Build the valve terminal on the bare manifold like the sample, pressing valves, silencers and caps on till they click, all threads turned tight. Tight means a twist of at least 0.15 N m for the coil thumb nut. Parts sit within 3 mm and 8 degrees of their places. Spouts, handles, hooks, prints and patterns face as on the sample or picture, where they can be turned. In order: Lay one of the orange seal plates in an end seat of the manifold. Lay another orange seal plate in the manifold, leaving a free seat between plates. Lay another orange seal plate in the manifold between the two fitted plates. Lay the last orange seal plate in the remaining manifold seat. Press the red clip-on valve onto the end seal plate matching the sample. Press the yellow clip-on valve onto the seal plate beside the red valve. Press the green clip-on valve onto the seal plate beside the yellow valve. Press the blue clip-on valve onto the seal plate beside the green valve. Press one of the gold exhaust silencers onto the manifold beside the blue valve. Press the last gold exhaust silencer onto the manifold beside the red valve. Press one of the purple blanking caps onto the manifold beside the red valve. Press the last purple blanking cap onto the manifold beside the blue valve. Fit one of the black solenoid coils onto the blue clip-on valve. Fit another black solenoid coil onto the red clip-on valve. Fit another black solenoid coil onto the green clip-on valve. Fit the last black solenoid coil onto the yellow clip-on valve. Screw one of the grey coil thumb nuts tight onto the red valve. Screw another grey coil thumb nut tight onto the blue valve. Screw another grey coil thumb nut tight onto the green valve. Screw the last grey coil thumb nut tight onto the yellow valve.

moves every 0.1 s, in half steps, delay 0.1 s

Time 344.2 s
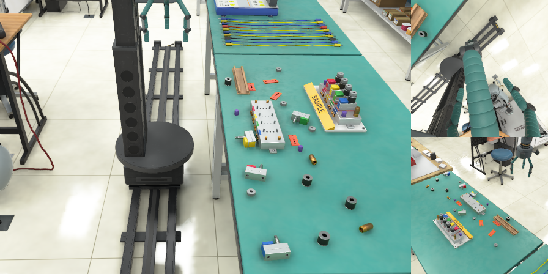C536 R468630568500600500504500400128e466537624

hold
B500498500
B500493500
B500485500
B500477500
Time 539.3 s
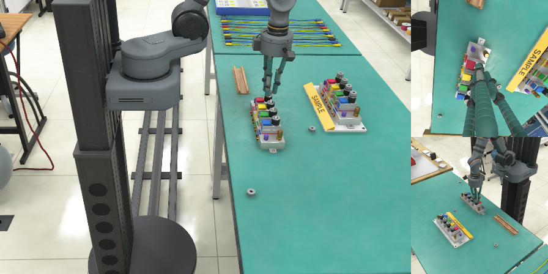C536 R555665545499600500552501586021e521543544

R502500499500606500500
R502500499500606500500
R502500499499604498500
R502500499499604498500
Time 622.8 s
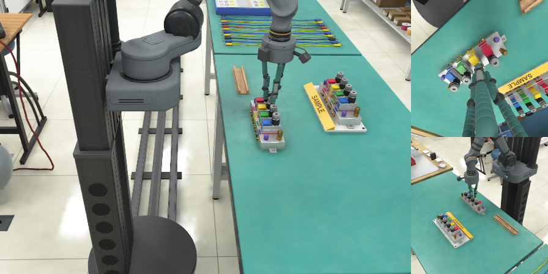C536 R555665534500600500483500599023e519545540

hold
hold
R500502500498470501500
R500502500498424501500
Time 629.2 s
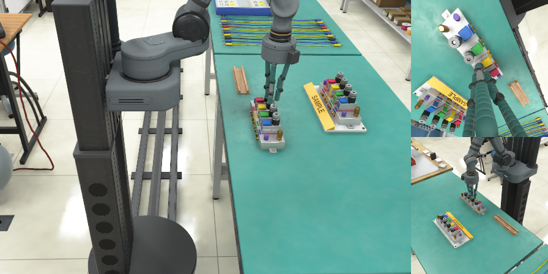C536 R556665534499600500400499497021e522543537

R500500500499610498500
R500500500499610498500
R501500502498610501500
R501500502498610501500
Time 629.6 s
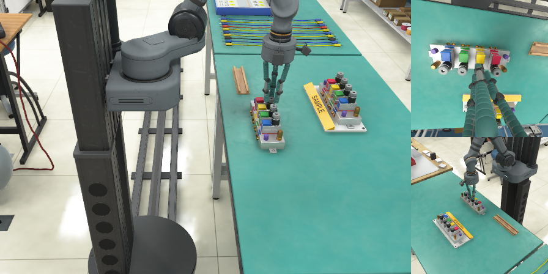C536 R555665534499600500430500572021e521544538

R501500502500600500500
R501500502500562500500
hold
hold
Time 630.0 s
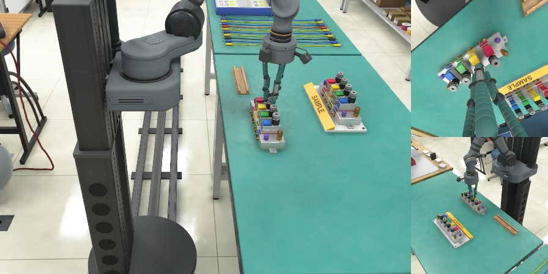C536 R555665534499600500481500598021e520545540

R501500502500498500510
R501500502500498500509
hold
hold
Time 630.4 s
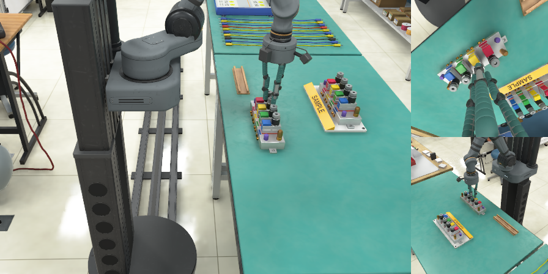C536 R556665534499600500481500598028e520545540

hold
R499500498500472500500
R500500500500426500500
R500500500500398500500
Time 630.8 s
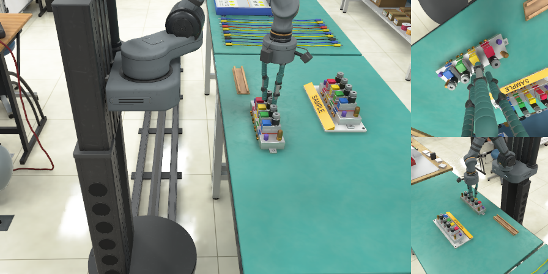C536 R555665534499600500466500594030e520545540

R500500500502390499500
R500500500502390501500
R500500500501390502500
R498500501500388500500
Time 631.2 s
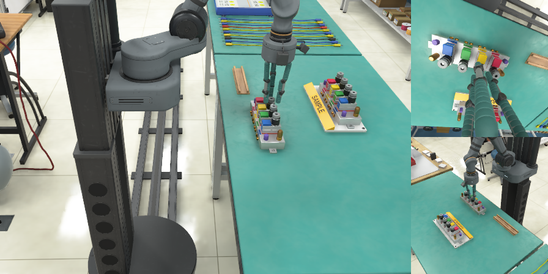C536 R556665534499600500408499539030e521544538

R500500500502388499500
R500500500502390501500
R500500500502390501500
R500500500502390499500
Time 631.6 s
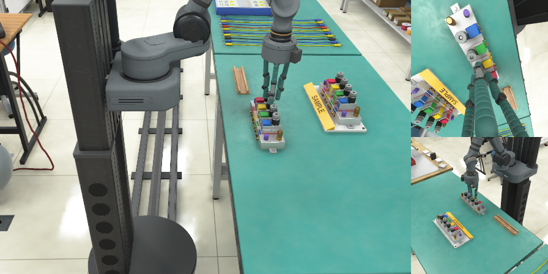C536 R556665534499600500409499458030e523543536

R500500500502390499500
R500500500502390501500
R500500500501388502500
R500500500500390500500e501500496
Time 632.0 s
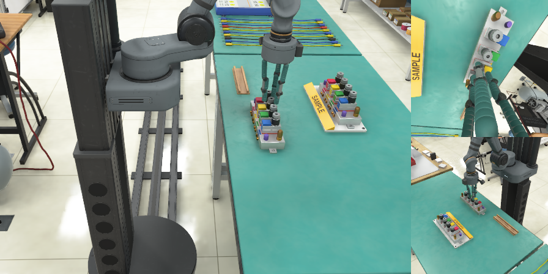C536 R556665534499600500470500405030e524542534

R500500500502388499500
R498500501502388501500
R499500498502388501500
R501502498502390499500
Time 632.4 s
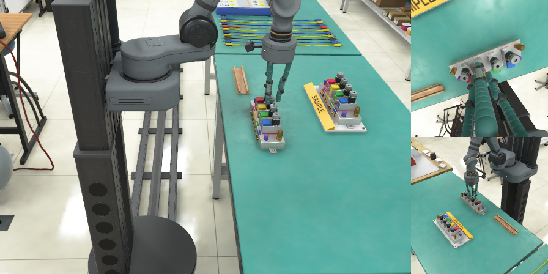C536 R555665534498600500550501414030e524542532

R500500500500390500500
R499500502500390500500
R501500502502388499500
R502500499502390501500
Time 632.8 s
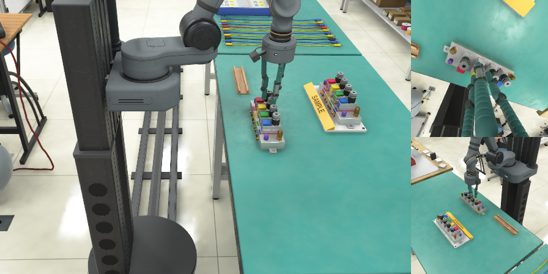C536 R555666534499600499598501479030e525542530

R499500498501390502500
R500500500500390500500
R500500500502388499500
R500500500502390499500
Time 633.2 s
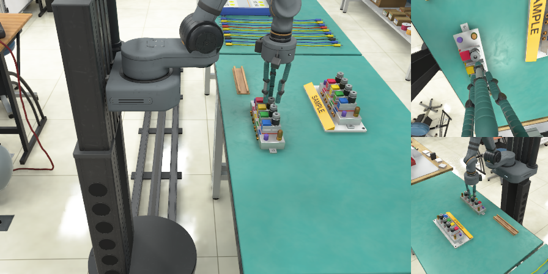C536 R556665534499600499582501558030e525542527

R500500500502390499500
R500500500500418500500
R500500500501462502500
hold
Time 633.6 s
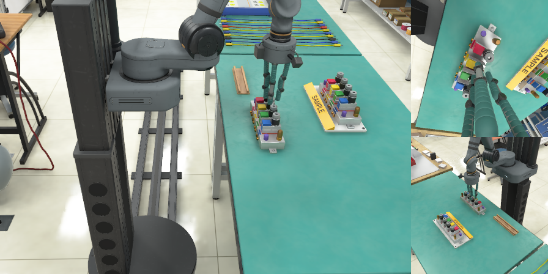C536 R555665534499600499527501596030e525542524

hold
R500500500500502500487
hold
hold
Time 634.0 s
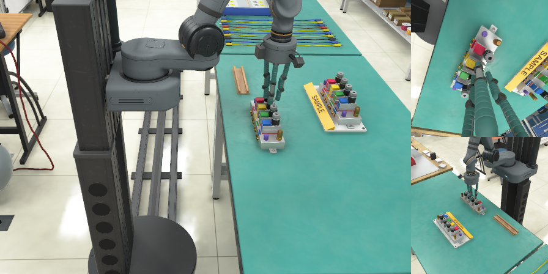C536 R556665534499600500526501597028e526542524

hold
hold
hold
R500500500500500500495
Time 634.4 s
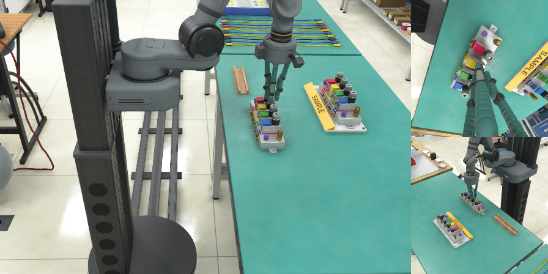C536 R556666534499600500526501596021e526542524

R500500500500526500500
R500500500499568498500e498496515
R500500500498596499500
R500500500498604501500
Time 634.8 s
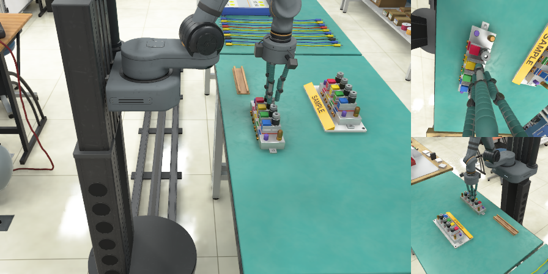C536 R556666534499600500556501583021e525542525

R500500500500604500500
R498500501500604500500
R498500501498602501500
R498500501498604501500
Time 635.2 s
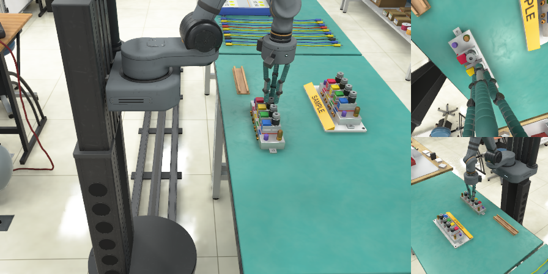C536 R556666534499600500598501519021e525542528

R498500501498604501500
R498500501498604501500
R498500501498604501500
R498498501498604501500
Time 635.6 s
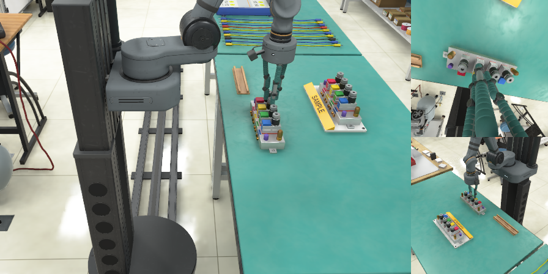C536 R556666534499600500583501445021e525542530

R498498501498604501500
R499498502498602501500
R499498502498602501500
R499498502498604501500
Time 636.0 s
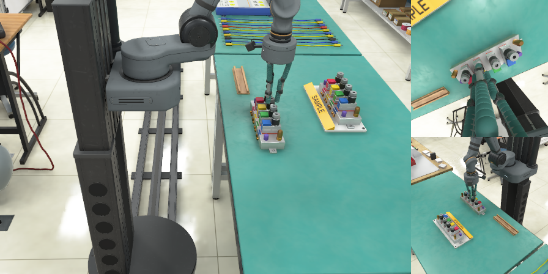C536 R556666534499600500521500402021e524542532

R499498502498606501500
R499498502500604500500
R499498502500602500500
R499498502499604502500
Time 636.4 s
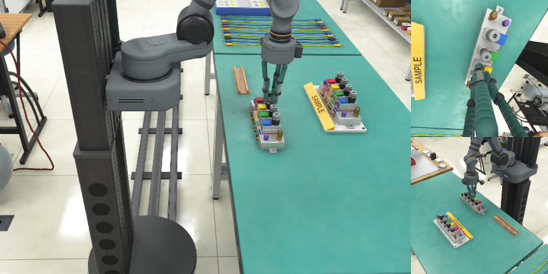C536 R555666534500600500446500416021e523542534

R501498502499604502500
R501498502500604500500
R501498502500604500500
R501498502500602500500
